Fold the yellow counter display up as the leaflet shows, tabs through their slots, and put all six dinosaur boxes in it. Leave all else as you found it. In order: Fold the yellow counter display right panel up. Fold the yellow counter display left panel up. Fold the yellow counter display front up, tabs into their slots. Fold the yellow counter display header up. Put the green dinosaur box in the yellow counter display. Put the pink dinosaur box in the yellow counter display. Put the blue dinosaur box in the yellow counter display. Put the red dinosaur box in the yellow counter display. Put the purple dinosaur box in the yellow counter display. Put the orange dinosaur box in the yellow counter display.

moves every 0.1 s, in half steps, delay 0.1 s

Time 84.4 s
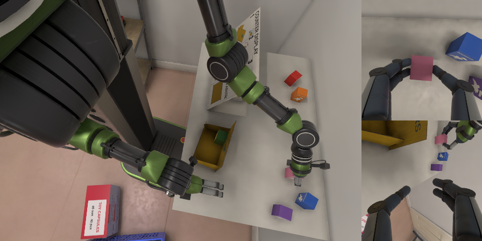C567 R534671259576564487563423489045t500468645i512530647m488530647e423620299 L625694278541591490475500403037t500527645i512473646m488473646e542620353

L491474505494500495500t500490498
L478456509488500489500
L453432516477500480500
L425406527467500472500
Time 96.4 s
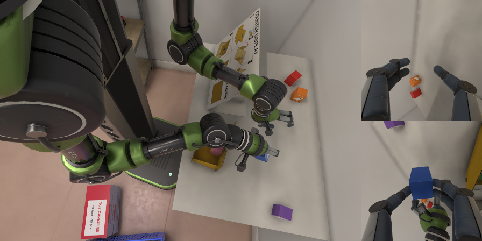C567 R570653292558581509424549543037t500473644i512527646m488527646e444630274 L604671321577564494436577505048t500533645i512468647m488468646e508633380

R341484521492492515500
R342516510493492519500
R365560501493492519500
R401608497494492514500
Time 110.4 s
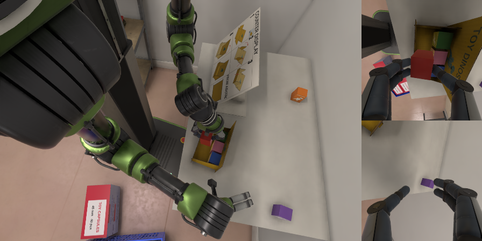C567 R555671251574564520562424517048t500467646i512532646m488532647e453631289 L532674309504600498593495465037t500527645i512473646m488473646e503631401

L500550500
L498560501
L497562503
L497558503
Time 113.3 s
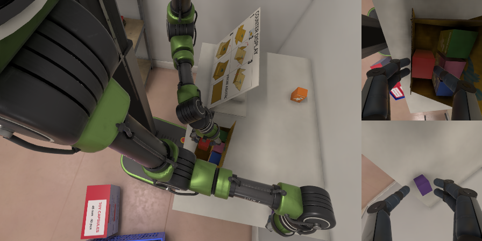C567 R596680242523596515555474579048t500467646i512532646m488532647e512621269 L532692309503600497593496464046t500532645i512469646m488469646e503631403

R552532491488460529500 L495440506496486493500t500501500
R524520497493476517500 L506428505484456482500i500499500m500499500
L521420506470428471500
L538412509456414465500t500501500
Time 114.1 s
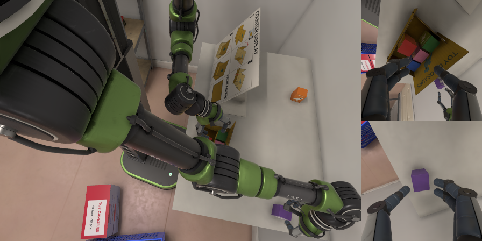C567 R605685241505599511539488591048t500467646i512532646m488532647e526612268 L542666311538589474589472535048t500533645i512468646m488468646e506630406

L569434515423420479500
L573442513419422487500
L577448514417424494500
L582456515415426501500
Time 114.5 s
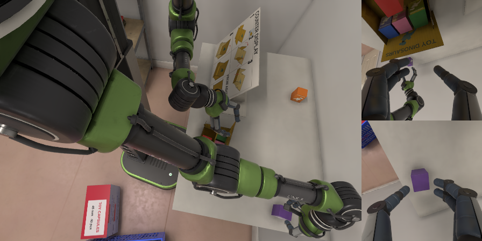C567 R605685241505599511539488591048t500467646i512532646m488532647e526612268 L553656313560571462563488577048t500533645i512468646m488468646e504630406

L586466514414428507500
L590478515417428515500
L594492515419426522500
L599506516421424530500
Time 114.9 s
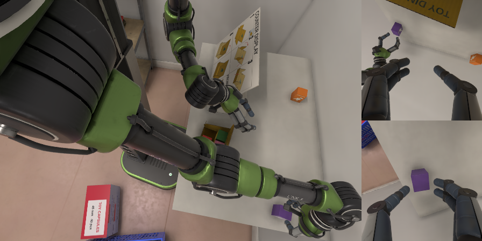C567 R605685241505599511539488591048t500467646i512532646m488532647e526612268 L568650316575553461524533591048t500533645i512468646m488468646e500631403

L603524515426422537500
L607542514433420541500
L607560514437420542500
L605584514443418540500
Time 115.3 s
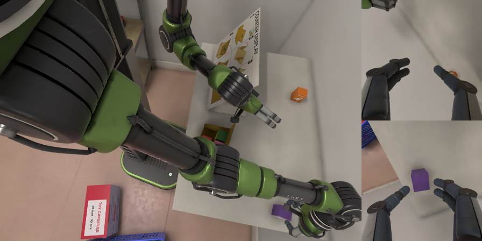C567 R605685240505599511539488591048t500467646i512532646m488532647e526612268 L586653318580553473475570567048t500533645i512468646m488468646e500632391

L589590513447422533500
L559576509452432521500
L529550506461450510500
L507526504476472503500
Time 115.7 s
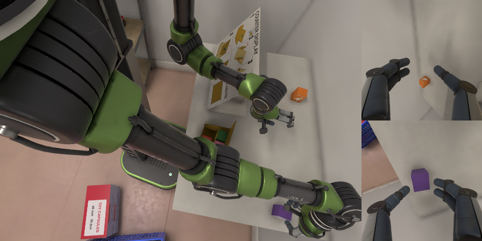C567 R605685240505599511539488591048t500467646i512532646m488532647e526612268 L603668321577564491439576521048t500533645i512468646m488468646e508633380

L499508502488488502500
hold
hold
hold
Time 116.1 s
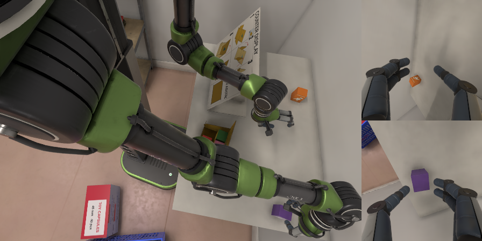C567 R605685241505599511539488591048t500467646i512532646m488532647e526612268 L604671321577564494436577504048t500533645i512468646m488468646e508633381

hold
hold
R496496501
hold
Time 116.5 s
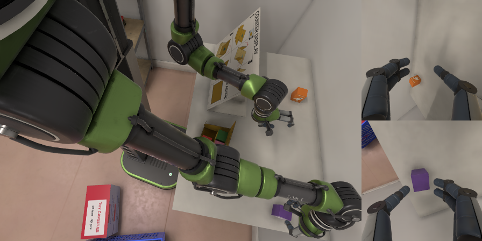C567 R605685240505599511539488591048t500467646i512532646m488532647e526612268 L604671321577564494436577505048t500533645i512468646m488468646e508633381

L498498499
hold
hold
hold
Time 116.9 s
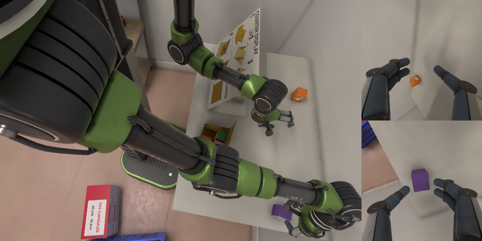C567 R605685240505599511539488591048t500467646i512532646m488532647e525612268 L604671321577564494436577505048t500533645i512468646m488468646e508633381

R500512500500496500500t500497500i500503500m500503500
R500526500500492500500t500496500i500504500m500504500
R500536500i500504500m500504500
R501538502
R501532502
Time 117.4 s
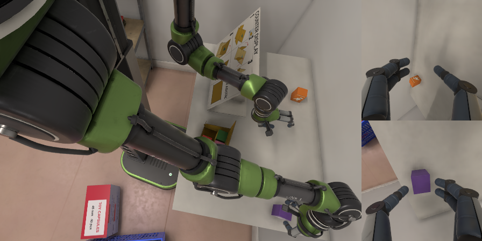C567 R605689240504599511536488592055t500464646i512535646m488535646e527611267 L604671321577564494436577505048t500533645i512468646m488468646e508633380

R498526501
hold
hold
hold
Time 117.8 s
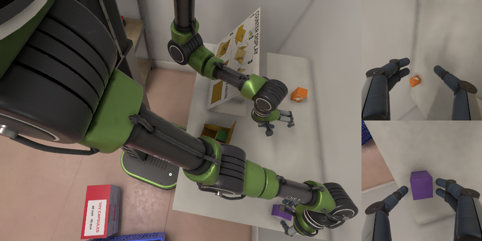C567 R605694240504599511536488593056t500463646i512536646m488536646e528610267 L604671321577564494436577505048t500533645i512468646m488468646e508633380

hold
Rt500509500i500492500m500492500
Rt500502499i500499500m500499500
Rt500506499i500496500m500496500
Rt500505500i500495500m500495500
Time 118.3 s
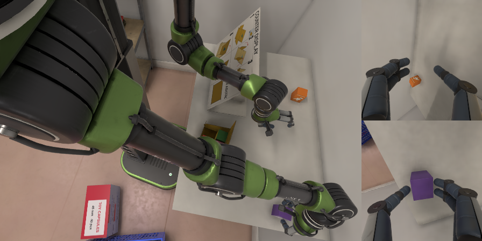C567 R605694240504599511536488593049t500467645i512533646m488533647e528610267 L604671321577564494436577505048t500533645i512468646m488468646e508633380

Rt500505500i500495500m500495500
Rt500504500i500495500m500495500
Rt500501500i500499500m500499500
Rt500505499i500497499m500497499
Rt500509498i500494499m500494499
Rt500511497i500492498m500492498
R496494501
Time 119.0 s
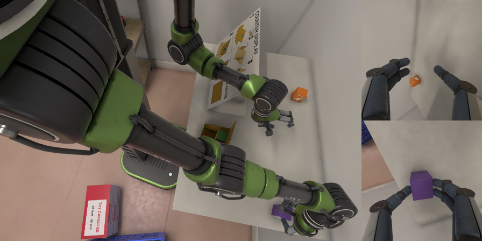C567 R605694240504599511536488593038t500473645i512528646m488528646e528610267 L604671321577564494436577505048t500533645i512468646m488468646e508633380

R496488501t500510497i500491498m500491498
R487480498
R466472490
R429468480
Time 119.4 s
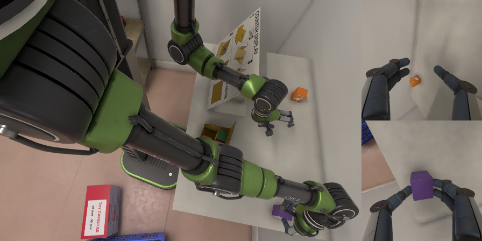C567 R605692240504599511536488593037t500474645i512528646m488528646e527611267 L604671321577564494436577505048t500533645i512468646m488468646e508633380

R384464470
R353460471
R339460480
R340458496
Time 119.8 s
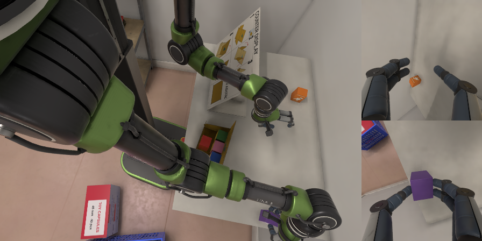C567 R582685235505599511536488593037t500474645i512528646m488528646e502626269 L604671321577564494436577505048t500533645i512468646m488468646e508633381

R340460511500496500500
R344458530498484501500
R350458551496464499500
R362458575493442498500
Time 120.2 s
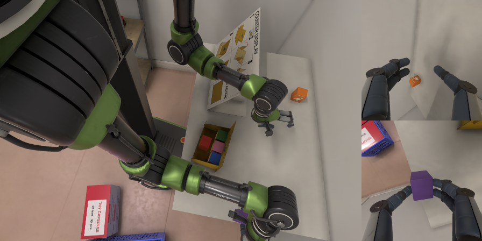C567 R559678238505599511531488594037t500474645i512528646m488528646e483632274 L604671321577564494436577505048t500533645i512468646m488468646e508633380

R373460597493426496500
R390464615490414495500
R408468630490406495500
R428472641491400497500
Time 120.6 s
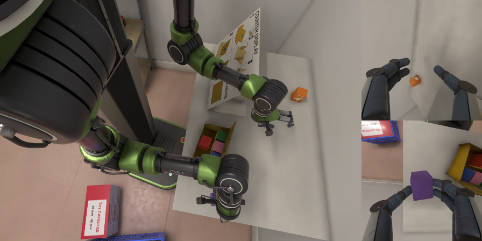C567 R538672254504600507488493599037t500474645i512528646m488528646e454632282 L604671321577564494436577505048t500533645i512468646m488468646e508633380

R445478650491396497500
R459488656491396498500
R474500662493396498500
R484516643494406500500
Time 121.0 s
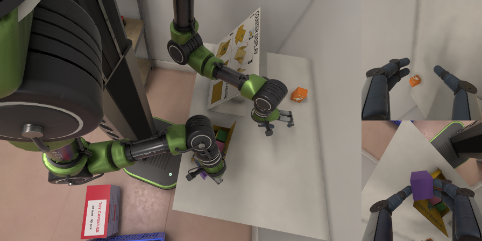C567 R529668280502600502434500575037t500474645i512528646m488528646e434626273 L604671321577564494436577505048t500533645i512468646m488468646e509633380

R493534600496420501500
R498538557498442501500
R499526525500466500500
hold
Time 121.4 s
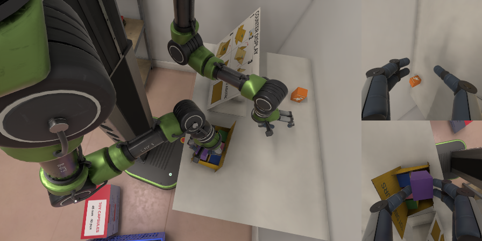C567 R528674296502600499407502537037t500474645i512528646m488528646e435625261 L604671321577564494436577505048t500533645i512468646m488468646e509633380

hold
hold
R499500502
R499502502
R499514502502500499500
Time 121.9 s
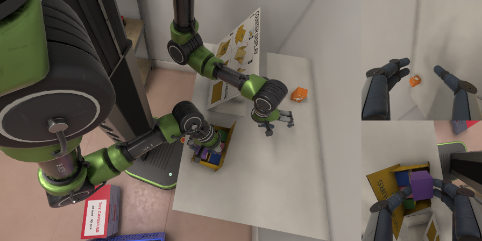C567 R528674296502600500407502535037t500474645i512528646m488528646e435625261 L604671321577564494436577505048t500533645i512468646m488468646e509633380

R497528503504500499500
R497544503
R497554503
R497560503
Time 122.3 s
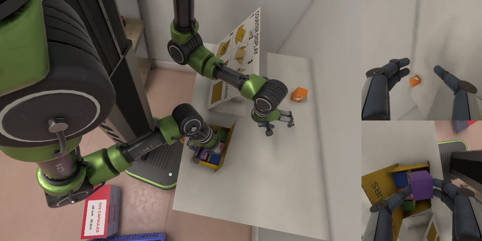C567 R527678297502600501407502536037t500474645i512528646m488528646e434625261 L604671321577564494436577505048t500533645i512468646m488468646e509633380

R497560503
R496554501
R496542501
R498530501
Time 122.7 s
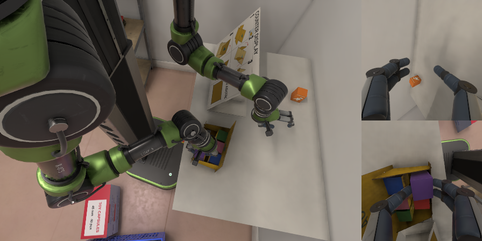C567 R527689297502600501407502536037t500474645i512528646m488528646e435625261 L604671321577564494436577505048t500533645i512468646m488468646e509633380

R498518501
hold
R498504501
hold
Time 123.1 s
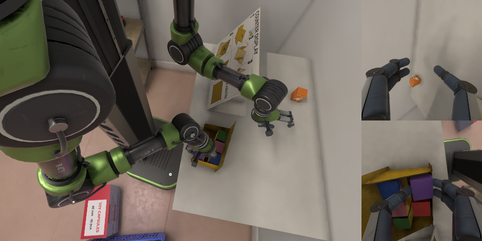C567 R527693297502600501407502536037t500474645i512528646m488528646e435625261 L604671321577564494436577505048t500533645i512468646m488468646e509633380

hold
hold
Rt500505499i500496499m500495499 L501478502511510501500
Rt500501500i500500501m500499500 L513458502522520504500
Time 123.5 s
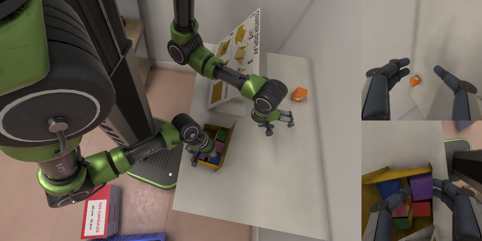C567 R527693297502600501407502536037t500474645i512528646m488528646e435625261 L604671321577564494436577505048t500533645i512468646m488468646e509633380

Rt500499500i500502500m500502500 L557444510538536501500
Rt500498500i500503500m500503500 L609444521549550498500
Rt500497500i500504500m500504500 L643456545561562496500
R501498502t500497500i500503500 L653472565566570499500
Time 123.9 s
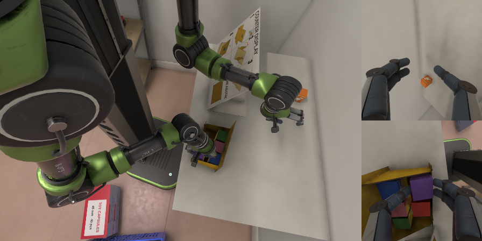C567 R527693297502600501407502536041t500472645i512530646m488530646e435625261 L612663322575566492439573531048t500533645i512468646m488468646e516632375

R499490502i500501500m500501500 L644486590572576510500
R495480506t500497500 L631494609573580522500
R491462505 L610504621571582535500
R490448501499506498500m500501500 L589514628566582547500
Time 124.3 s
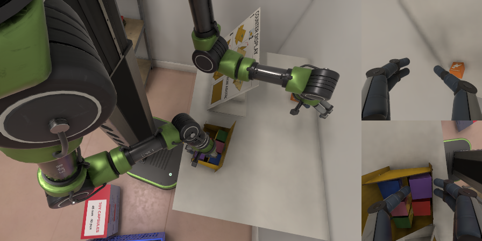C567 R527692297502600501407502536046t500469645i512532646m488532646e435625260 L638660335567573487462549579048t500533645i512468646m488468646e532628369

R486444481505534490500 L571524631559582557500
R481450458511566480500 L556536631551582564500
R482460426517592474500i500501500 L539568628541580565500
R486466404523602472500 L523598618531574562500
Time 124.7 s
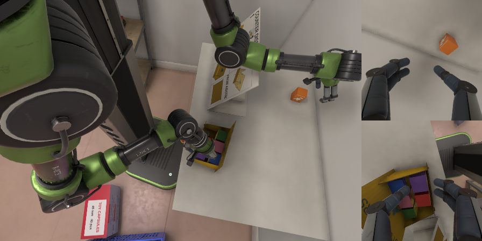C567 R525682293510599504418506557048t500467645i512532646m488533646e429622257 L652666360529595492505506600048t500533645i512468646m488468646e554618370

R494470395529606472500 L510606581520558546500
R502472397534604473500 L501588539511540530500
R517474403540604473500 L498554509504522513500
R529474408545602476500 L498526499
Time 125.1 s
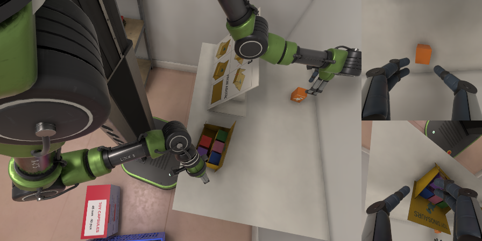C567 R524677278527596509460502592049t500467645i512533646m488533646e419618266 L654681373502600499534500594048t500533645i512468646m488468646e562613372

R542476416550598479500
R554476423554596479500
R565478430559592480500 L498500499500500500500
R573480438566590482500
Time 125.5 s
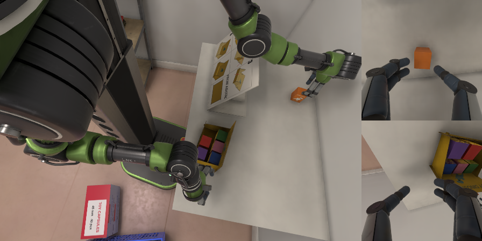C567 R533673261550586515524471593049t500467645i512533646m488533646e428623290 L654684373500600499538501592048t500533645i512468646m488468646e563612372

R586482445570586483500
R595486455574582484500
R582496467573572486500
R561506482568562490500 L498498501
